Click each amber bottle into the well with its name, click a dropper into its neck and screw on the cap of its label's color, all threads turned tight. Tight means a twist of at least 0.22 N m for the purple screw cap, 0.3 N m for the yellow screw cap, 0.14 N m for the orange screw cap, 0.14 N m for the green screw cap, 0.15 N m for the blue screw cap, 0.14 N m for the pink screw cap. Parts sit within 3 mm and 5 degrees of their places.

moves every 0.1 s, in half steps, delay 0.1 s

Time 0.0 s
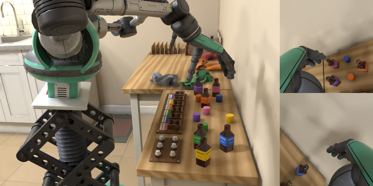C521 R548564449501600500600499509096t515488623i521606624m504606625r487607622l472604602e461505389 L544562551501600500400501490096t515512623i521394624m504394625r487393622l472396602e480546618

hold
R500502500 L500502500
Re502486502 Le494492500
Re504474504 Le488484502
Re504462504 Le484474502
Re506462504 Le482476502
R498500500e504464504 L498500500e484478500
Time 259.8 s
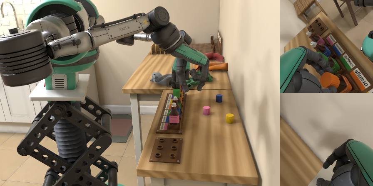C521 R533567435501600500600499509011t515529624i515565626m506544574r490540566l479539560e441527380 L535603538500600500530500596024t515474625i523435625m506435625r490460563l479461557e478555609

L498500500500510500500
L500502502500518500500t500494498i500503499m500502499
L500504502500524500500t500489497i500505499m500504498r500499498l500499498
L500504500500522500500t500487497i500506499m500506498r500500497
L498504500500516500500r500500497l501499498
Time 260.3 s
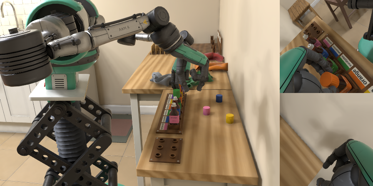C521 R533567435501600500600499509011t515529624i515565626m506544574r490540566l479539560e441527380 L535603539500600500539500592022t516473624i524435625m506435625r490460563l479460557e480555607

Lt500486496i499507498m500506498r500500497l501499498
Lt500483495i499508498m500507498l501499498
Lt500481494m500507497r500499497l500500498
Ll500500498
L500504500502504500500l500500498
L500502500502514500500t499482495r500499499l500499498
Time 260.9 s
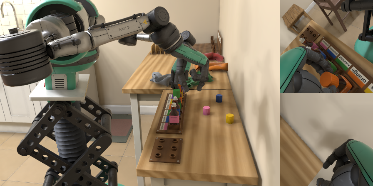C521 R533567435500600500600500509011t515529624i515565626m506544574r490540566l479539560e441527380 L535603538500600500546501589021t516472624i524436625m506436625r490459558l479459553e482555605

L500502500500522500500
L500502500500524500500
L500502500500520500500i498509497m500507498r499499499
hold
hold
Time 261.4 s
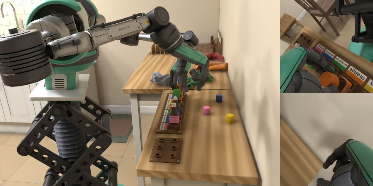C521 R533567435501600500600499509011t515529624i515565626m506544574r490540566l479539560e441527380 L536603538500600500558500581021t516472624i524436625m506436625r490458556l478458551e484554602

hold
L500504500500510500500
L500504500500520500500
L500502500500526500500
L500502500500524500500t497483494
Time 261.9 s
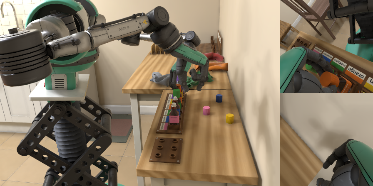C521 R533567435501600500600499509011t515529624i515565626m506544574r490540566l479539560e441527380 L536603538500600500566500575021t517472624i524436625m506436625r490457556l478458551e486554600

L500504500500516500500
Lt495483494
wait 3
Lt494483495m500506498
hold
hold
Lt493483494
L500502500502498500500t492488496i499507498m501504499
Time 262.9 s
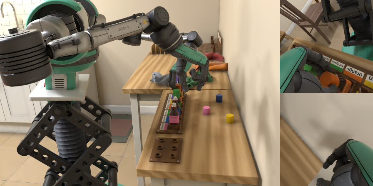C521 R533567435501600500600499509011t515529624i515565626m506544574r490540566l479539560e441527380 L536603538500600500572500569021t518472624i524435625m506437625r490457556l478458551e487554598

L498502500502496500500t493491498i500505499m501502500
L498500500500492500500t495494499i500504499m501501500
L498500502500490500500t496495499i500503499
L500500502500492500500t497496499i499502500m500501500r500500501l500501501
Lt497497499i499501500r500500502l501501502
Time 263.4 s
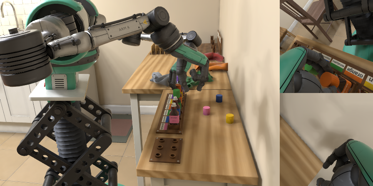C521 R533567435500600500600500509011t515529624i515565626m506544574r490540566l479539560e441527380 L535603538500600500569500573022t516473624i524436625m506436625r490457556l478458551e486554599

L500500500500502500500m500501500r500501503l501501503
L498500500500510500500t498498499m500500499r500501503l501501503
L500500500500518500500r500501503
L500500500500524500500t498498500l500501502
L500498500500522500500t499499500i500501500m500501500l500500501
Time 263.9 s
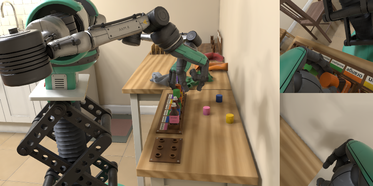C521 R533567435501600500600499509011t515529624i515565626m506544574r490540566l479539560e441527380 L535603539500600500572500570024t516474624i524435626m506434625r490459560l479460554e487554598

Lt500499500i500499500r500500499l500500499
Lt500501500m500500501
Lt500502500i500498500m500499500
Lt500503500i500497500m500498500
L500500500t500503500i500497500m500497500
Lt500504500i500494500m500493500r500500502l501500502e502492502
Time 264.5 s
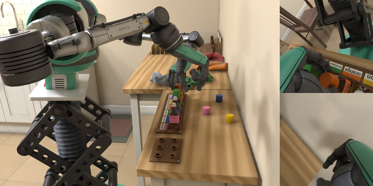C521 R533567435501600500600499509011t515529624i515565626m506544574r490540566l479539560e441527380 L535603539500600500578500562029t516477624i524432626m506433626r490459560l478460554e488554596

Lt500502500r500500503
Lr500499503l500500502
Lr500500502l500500502
Lr500500502
Lr500500502l500500502
Lr500500502
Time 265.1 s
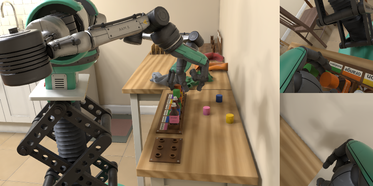C521 R533567435500600500600500509011t515529624i515565626m506544574r490540566l479539560e441527380 L535603539500600500578500562037t515479624i524427626m506427626r490459564l478460557e489552596

Ll500500502
Lr500501501
L500498500
L500482500r500501501l501501501
L500466498t500502500i500499500m500499500
L510458490500488498500
L524464479500472500500i500499500
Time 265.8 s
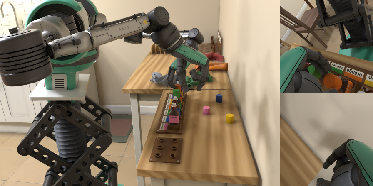C521 R533567435500600500600500509011t515529624i515565626m506544574r490540566l479539560e441527380 L535599538500600500578500563038t515480624i524427626m506426626r490460566l479461560e489552597

L541476465500450500500
L555486453500432500500
L561496447500420498500
L561498447500414498500e500502498
L557502449500412498500e498502502
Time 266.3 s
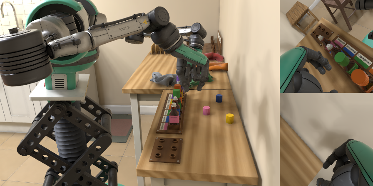C521 R533567435500600500600500509011t515529624i515565626m506544574r490540566l479539560e441527380 L547595528500600500537500593040t515481624i524426626m506426626r490460566l479461560e490551595

L557504451500412498500e498502502
L553510451500414498500e500504498
L553510451500414498500
L553510453500414496500
L553514453500412496500
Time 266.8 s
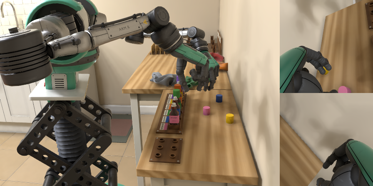C521 R533567435500600500600500509011t515529624i515565626m506544574r490540566l479539560e441527380 L561596516499600501464499593040t515481624i524426626m506426626r490460566l479461560e491551593

L551518451500414496500
L553524451500414498500
L553530453500414498500
L553536453502412496500
L547548457502416496500
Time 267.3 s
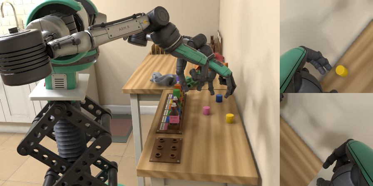C521 R533567435501600500600500509011t515529624i515565626m506544574r490540566l479539560e441527380 L574602504498600500410499544040t515481624i524426626m506426626r490460566l479461560e495552581

L539556463502422496500e510500388
L526556477502438498500e504492408
L514544490502456496500e501492434
L504526498502476498500
L500510500
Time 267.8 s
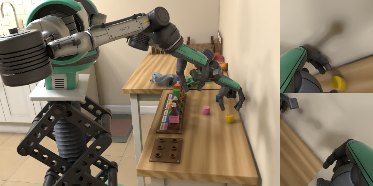C521 R533567435501600500600499509011t515529624i515565626m506544574r490540566l479539560e441527380 L581614498500600500400500492040t515481624i524426626m506426626r490460566l479461560e497552558

hold
hold
hold
L500512500
L502524500
L500534500
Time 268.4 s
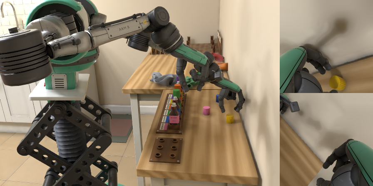C521 R533567435500600500600500509011t515529624i515565626m506544574r490540566l479539560e441527380 L581616498500600500400500490040t515481624i524426626m506426626r490460566l479461560e497552555

L500536500
L500532500
L500524500500500498500
hold
L500504500
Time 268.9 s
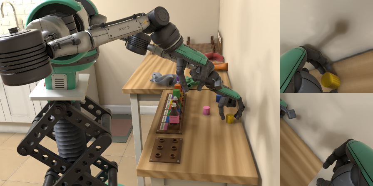C521 R533567435500600500600500509011t515529624i515565626m506544574r490540566l479539560e441527380 L582624498500600500400500490040t515481624i524426626m506426626r490460566l479461560e495555551

hold
L500500500t500497500i500504500m500504500
Lt500495500i500506500m500506500
Li500506500
Lt499496500i500506500m500506500
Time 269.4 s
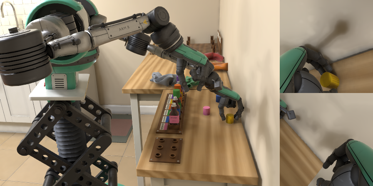C521 R533567435500600500600500509011t515529624i515565626m506544574r490540566l479539560e441527380 L582624498500600500400500490032t516478624i524430626m506430626r490460566l479461560e495555551

Lt499496500i500506500m500506500
Lt500496500i500506500m500506500
Lt500499500i500507499m500506499
Lt500497499i500502499m500502499l500500499
Lt501493499i499502499m500502499r500500497l500500498
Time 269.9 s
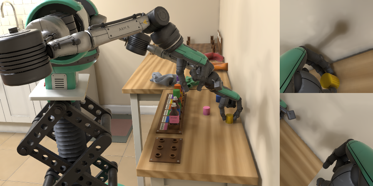C521 R533567435501600500600499509011t515529624i515565626m506544574r490540566l479539560e441527380 L582624498500600500400500490024t515476625i524438626m506437626r490460566l479461560e495555551

Lt501493499l501500497
Lr500500497
Lt500495499r500500497l500499498
Lr500499498l500499498
Lr500499498
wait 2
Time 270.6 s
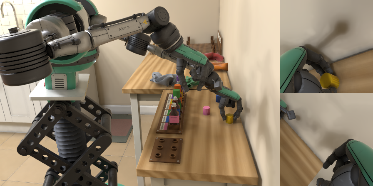C521 R533567435501600500600500509011t515529624i515565626m506544574r490540566l479539560e441527380 L582624498500600500400500490023t515475625i523437626m506436626r490459561l479460555e495555551

L500482500500498500500
L498462502500496500500
L492438510500494500500
L484426522500492500500e519472558
L471416541500488500500e518468582
L455416559500484502500r500499499l500500499e510472596
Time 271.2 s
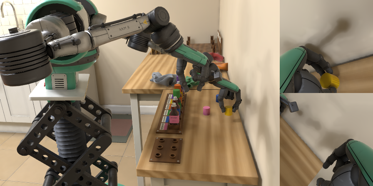C521 R533567435500600500600500509011t515529624i515565626m506544574r490540566l479539560e441527380 L580614500501600500401501486023t515475625i523437626m506436626r490459561l479460555e497552558

L442426577500480502500t500494498l500499499e498482606
L434436587500480502500r500499498e486486606
L428450596500478502500t500494499m500503499l500499499e476490605
L424460598500478502500i500503499e468492601
L422474602500478504500e462494599
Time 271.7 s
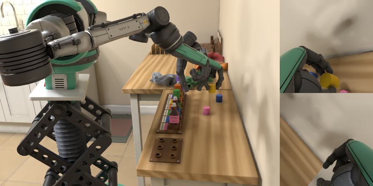C521 R533567435501600500600499509011t515529624i515565626m506544574r490540566l479539560e441527380 L566596518502600500404502471023t515474624i523436626m506436626r490458559l479459554e496547584

L422480602500478504500e458486595
L424488602500480504500e452484591
L428492596502482502500e446488581
L436500583502486502500e445494569
L447504567500488502500
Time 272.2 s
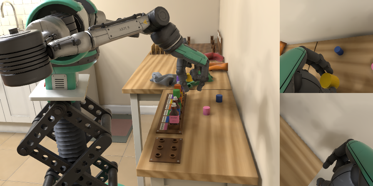C521 R533567435500600500600500509011t515529624i515565626m506544574r490540566l479539560e441527380 L548592543501600500411501455023t514475624i524437625m506436626r490458559l478459554e484545608

L461514549500492504500
L475514533500494502500
L488510516t501496499i500501500m500502499
Lr500500501l500501501
hold
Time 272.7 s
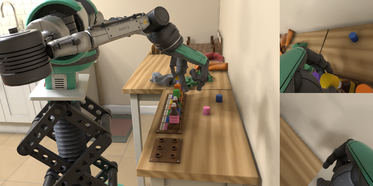C521 R533567435500600500600500509011t515529624i515565626m506544574r490540566l479539560e441527380 L539594554501600500414500449023t514475624i524437625m506436626r490458559l478459554e475545617

Li499502499
hold
L500504502
L502516502
L502526502
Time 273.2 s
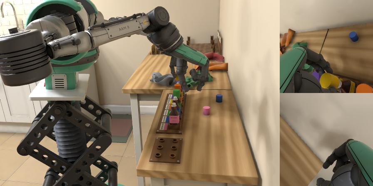C521 R533567435501600500600499509011t515529624i515565626m506544574r490540566l479539560e441527380 L539594554500600500414500449024t515475624i524436625m506436626r490458560l478460555e475545617

L500530500i500502500r500501501
L500526500
L500524498t500497499l501500501
L500516500500510500500
L500506500500526500500
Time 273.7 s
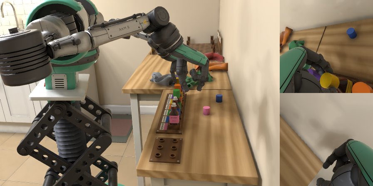C521 R533567435501600500600499509011t515529624i515565626m506544574r490540566l479539560e441527380 L539601554500600500414500449024t515475624i524436626m506436626r490459561l478460555e475548616

L498500500500546500500e473478531
L498498500500564500500i500501500
L500498500498576500500
L498500500498582500500
L498500500498584500500
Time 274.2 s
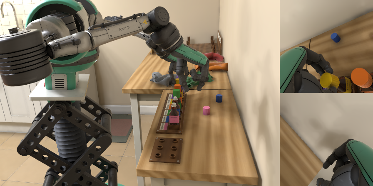C521 R533567435500600500600500509011t515529624i515565626m506544574r490540566l479539560e441527380 L539602554500600501401500488024t516475624i524436626m506436625r490459561l479460555e468543623

L498500500498584500500
L500500500498584500500
L500500500498584500500
L500498500498584500500
L498500500498582500500t498497500i500502499r500500501
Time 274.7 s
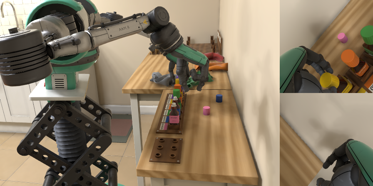C521 R533567435501600500600499509011t515529624i515565626m506544574r490540566l479539560e441527380 L539602554500600501418499557024t516475624i524436626m506436625r490459561l479460555e461539628

L498500500498582500500e526502485
L498500500498584500500
L500500500498584500500
L498500500498584500500
L498498500500584500500e553510459
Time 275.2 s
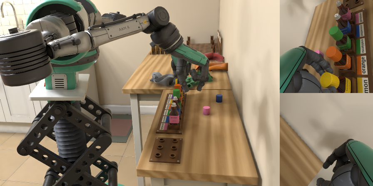C521 R533567435501600500600499509011t515529624i515565626m506544574r490540566l479539560e441527380 L539602554500600500475500597023t515474624i524436625m506436625r490459562l479460556e467540624

L500500500500584500500
L500500500500584500500
L500500500500582500500
L500500500502574500500
L500500500502560500500e541494455
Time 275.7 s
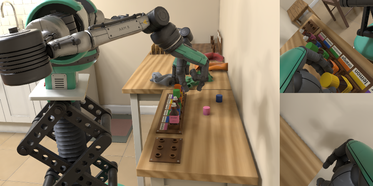C521 R533567435501600500600499509011t515529624i515565626m506544574r490540566l479539560e441527380 L538602554500600499545500589023t515474624i524436625m506436625r490459562l479460556e480543613

L500500500502542500500t500499500i500501500m500501500
L500498500t499500500i500499500m500499500
L498498502502506500500t500501500
L500500502500502500500t499502500i500498500m500498500
L500500500t500502500i500497500m500497500
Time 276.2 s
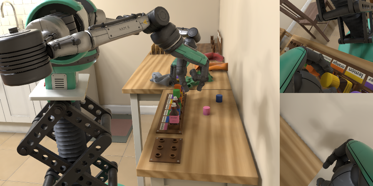C521 R533567435500600500600500509011t515529624i515565626m506544574r490540566l479539560e441527380 L538602554500600500570500571025t515475624i524435625m506435626r490459562l479460556e486542606

Lt500503500i500497500m500497500
Lt500504500i500493500m500493500r500500502l500500501
Lt500502500l500500502
Ll500501503
L500500500500498500500t500499500i499499500m500499500r500500502
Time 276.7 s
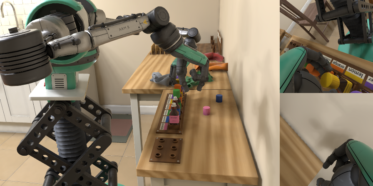C521 R533567435500600500600500509011t515529624i515565626m506544574r490540566l479539560e441527380 L538602554500600500571500570036t515479624i524429625m506428626r490459563l479460557e486542606

L500498502500490500500m500501500
L500498502500482500500l500500501
L500496502500478500500r500501501
L500498502500472500500
L500496502500450500500
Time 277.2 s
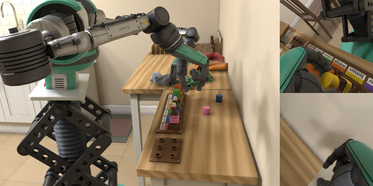C521 R533567435500600500600500509011t515529624i515565626m506544574r490540566l479539560e441527380 L539602554500600500563500577036t515479624i523428625m506428626r491459565l479461559e485542608

L500496502500424500500e451494555
L500496502500404500500
L498496502500394500500
L498496502500390498500
L498498500500392498500e437474547
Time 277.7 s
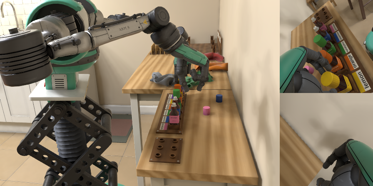C521 R533567435500600500600500509011t515529624i515565626m506544574r490540566l479539560e441527380 L539601555500600501504499600035t515478624i523428625m506428626r491460566l479461559e473541620

L498498498498400498500
L498498496498406498500
L498500496500410500500e472514513
L500500496502408500500e482542500
L500500500502402500500
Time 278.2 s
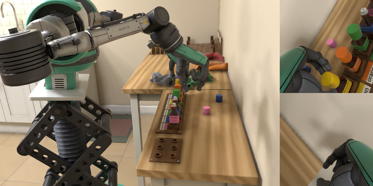C521 R533567435500600500600500509011t515529624i515565626m506544574r490540566l479539560e441527380 L538601554499600500427499568035t515478624i523428625m506428626r491460566l479461559e461537628

L502498500502396498500
L504500500502392498500t500496500i500504500m500504500
L504502498502396498500t500495500i500505500m500505500
L504502500504406498500t500495500i500505500m500506500
L502504500504424500500t500495500i500505500m500506500
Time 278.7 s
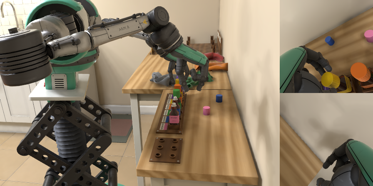C521 R533567435501600500600499509011t515529624i515565626m506544574r490540566l479539560e441527380 L539601554500600499401499488030t515476624i523431626m506431626r491460566l479461559e466548623

L500504500504444500500t501500500i500505500m500506500
L500502500502470500500t501500500i500505500m500506500
Lm500501499
L498502500502500502500t501495499i500501499m500502498r500500499
Ll500500499
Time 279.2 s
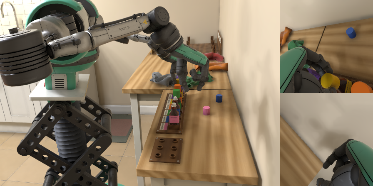C521 R533567435500600500600500509011t515529624i515565626m506544574r490540566l479539560e441527380 L539601554501600500414500449024t514476625i524436626m506437626r491460566l479461559e472553616

Lm500502499r499499498l500500498
L500500500500506500500
L500500500500520500500
L500500500500538500500
L500500500500558500500
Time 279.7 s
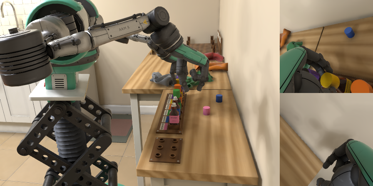C521 R533567435500600500600500509011t515529624i515565626m506544574r490540566l479539560e441527380 L539602554500600500411500454023t514474624i524435625m506436625r490459564l478461558e472553616

L500500500498572500500
L500500500498580500500e457464541
L500502500498582500500
L498502500498584500500
L498500500498584500500
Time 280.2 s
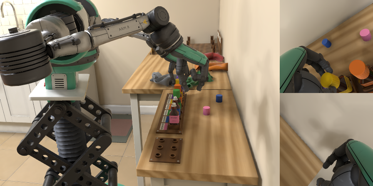C521 R533567435501600500600499509011t515529624i515565626m506544574r490540566l479539560e441527380 L539602554500600501401500512023t515474624i524435625m506436625r490459564l478461558e463546625

L498500500498582500500
L500500500498582500500
L500502500498582502500
L500502500498584500500
L498500500498584500500
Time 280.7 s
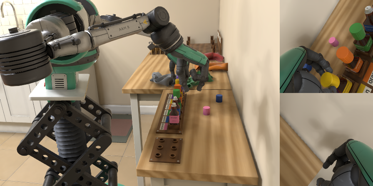C521 R533567435501600500600499509011t515529624i515565626m506544574r490540566l479539560e441527380 L539602554500600501433499574023t515473624i524435625m506436625r490459564l478461558e461542627

L498500500498584500500
L500500500500584500500
L500502500500584500500
L498500500500584500500e557506455
L498500500500582502500
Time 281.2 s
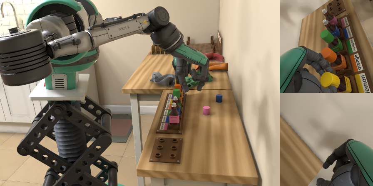C521 R533567435501600500600499509011t515529624i515565626m506544574r490540566l479539560e441527380 L539602554500600500499500600023t516473624i524435625m506436625r490459564l478461558e470546621

L500500500500582502500
L500502500500578500500
L500500500500566500500
L498500500500548500500t499498500i500501500m500501500
L500500500502528500500t500499500
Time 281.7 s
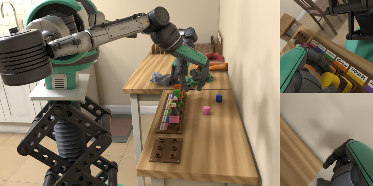C521 R533567435500600500600500509011t515529624i515565626m506544574r490540566l479539560e441527380 L539602554500600500561500579023t515474624i524435625m506436625r490459564l478461558e483546608

Lt500501500i500499500m500499500
L500500502t500501500i500498500m500498500
L498500502500500500500t500502500i500497500m500497500e502492502
Lt500503500i500497500m500497500
L500498500t500505500i500494500m500493500
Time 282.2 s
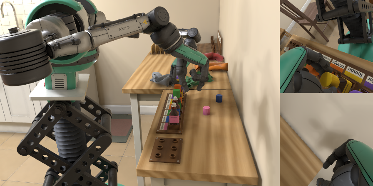C521 R533567435501600500600500509011t515529624i515565626m506544574r490540566l479539560e441527380 L538602554500600500570500571026t516475625i524433625m506434625r490459564l478461558e486546605

Lt500503500r500500501l500500501
Lr500500502
Lt500499500i499500500m501500500l501500502
L500498500500490500500i500501500
L500498500500472500500m500501500
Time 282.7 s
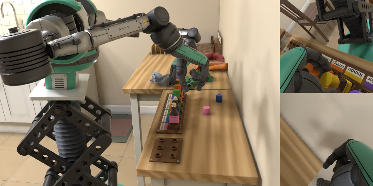C521 R533567435500600500600500509011t515529624i515565626m506544574r490540566l479539560e441526380 L539602554500600500571500571036t515479625i524428625m506427625r490459565l478461559e486545606

L500496502500446500500
L500496502500424500500
L500496502500408500500
L498496502500396498500e427490570
L498496502500390498500
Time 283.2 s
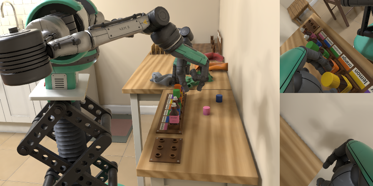C521 R533567435500600500600500509011t515529624i515565626m506544574r490540566l479539560e441526380 L539601554500600501529499596034t516478625i524429625m506428625r490459566l479461559e477546615

L498496500500388498500
L498498498498392498500
L498498498498400498500
L498500498498406498500
L500500496500406498500e478528502
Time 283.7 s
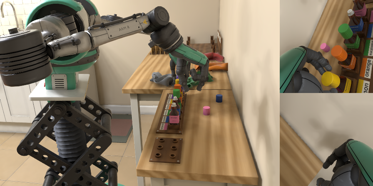C521 R533567435501600500600499509011t515529624i515565626m506544574r490540566l479539560e441527380 L539601555499600501441499581034t516478625i524429625m506428625r490459566l479461559e461542627

L500500496500404500500e488554488
L500500498502396500500
L502500500502392498500t499497500i500502500m500502500
L504502500504394498500t499495500i500505500m500505500
L504502500502402498500t500495500m500505500
